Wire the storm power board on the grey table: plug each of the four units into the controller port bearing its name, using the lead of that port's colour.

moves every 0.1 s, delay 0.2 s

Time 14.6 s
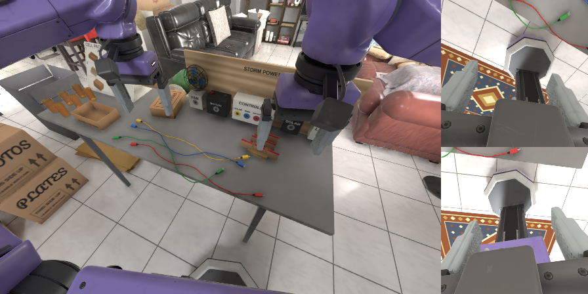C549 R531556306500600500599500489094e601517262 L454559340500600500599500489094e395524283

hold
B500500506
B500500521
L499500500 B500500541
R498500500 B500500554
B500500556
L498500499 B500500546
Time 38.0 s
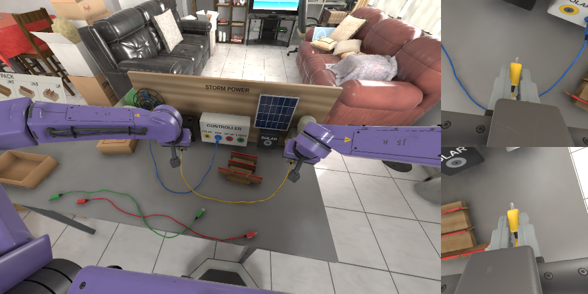C549 R564616343514591539594500467013e608528268 L465614358500591542600501497014e393537295

R459533540501489500500 L532541533e534524531
R456529536501485500500 L514541530500502499500e523524523
R460523528501485500500 L503536524501499499500e514521516
R472514518501489501500 L499524515
L499514507
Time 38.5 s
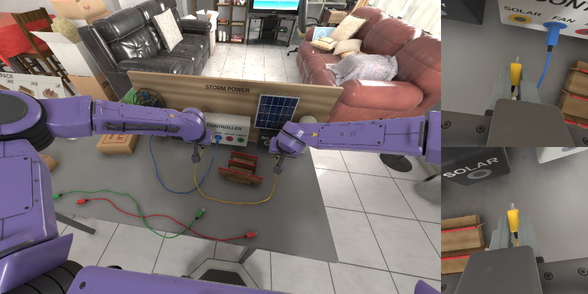C549 R555628357511591541597499476013e600534282 L481626369507591541599500483014e409542308

R493503503500497501500
hold
hold
hold
R500500507 L501500507
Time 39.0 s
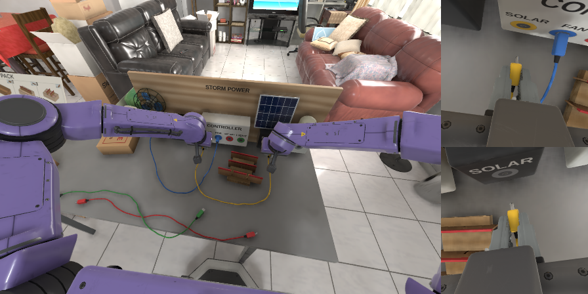C549 R550631361507591542599500484013e596537287 L481631372507590543599500484014e411546310

R501500513 L502500513
R502500519 L504500519
R503500521 L504501521
R503500520 L503501520
R503500518 L503500518
R502500514 L502500515
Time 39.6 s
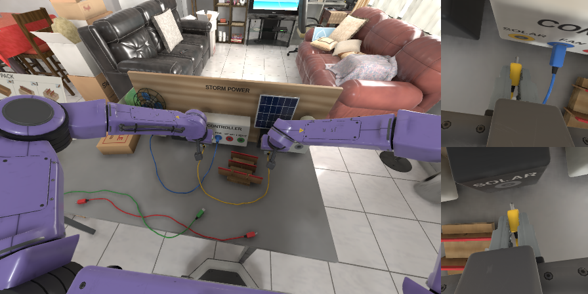C549 R550631365507591541599500484013e595538289 L481631376507590542599500484014e413547312

R502499512 L502500512
R502499511 L502500511
R502500511 L502499511
R502500511 L502499512e504506503
R502500514501500500500 L502500514e504507503
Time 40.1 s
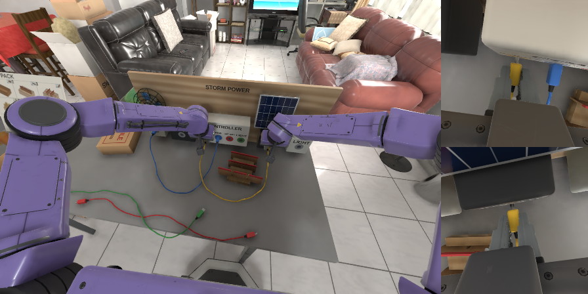C549 R551631371507591541599500484013e594540291 L482632382507590542599500484014e417549313

R502500515 L502501515
R502500516 L502501516
R502500518 L502501517
R503500519 L503501518
R502500516 L502501515
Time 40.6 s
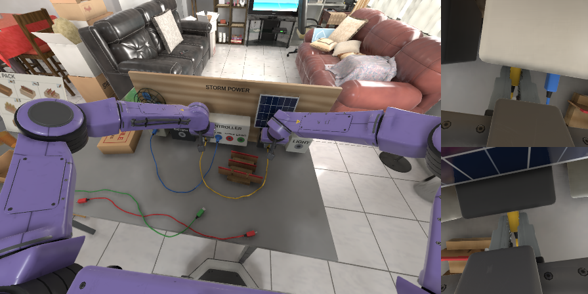C548 R552630374507591540599500484013e593542294 L483631386507591541599500484014e418551316

R501501508 L501501507
R500501504 L500501503
R500501501 L500501501
R500501501 L500501500
R500501501
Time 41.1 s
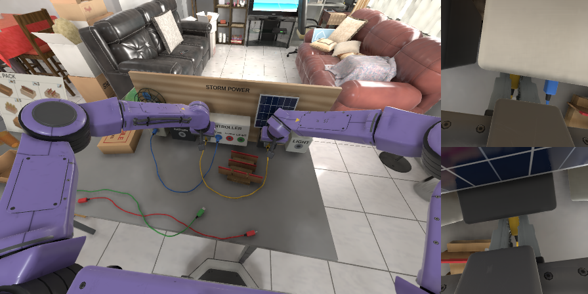C548 R552630375507591540599500484013e592542294 L483631387506591541599500484014e419550316

hold
L500501501
hold
hold
Re504505501
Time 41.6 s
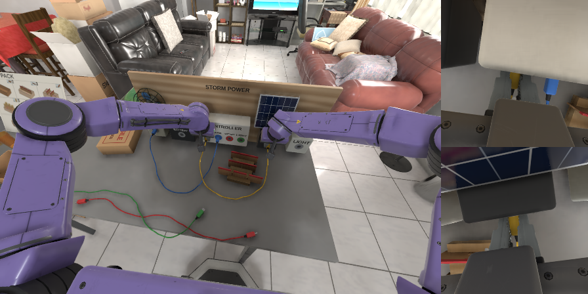C549 R552630374507591541599500484013e593541292 L483631385507590542599500484014e418550314

R499501501e512516501
Re520527500
Re523536500
Re524539498
Re522543498
